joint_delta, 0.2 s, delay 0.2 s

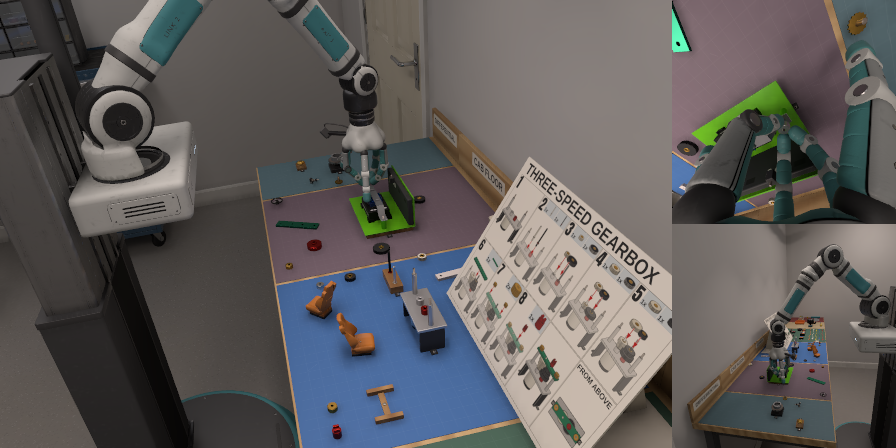R joints -22 41 104 0 35 17, 549 194 67, 0 0 -100, 100 9 0, 12, tips 0 -14 146, 98 -32 140, 8 11 147, -9 12 147, -98 -32 141. Torso joints 771. Base. Camera 313 -1048 709, 10 85 -52, 98 -18 -11

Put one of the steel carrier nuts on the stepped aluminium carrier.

R499509498500492501488t500505498i501500499m497496498r503497498l500500500 B500500500
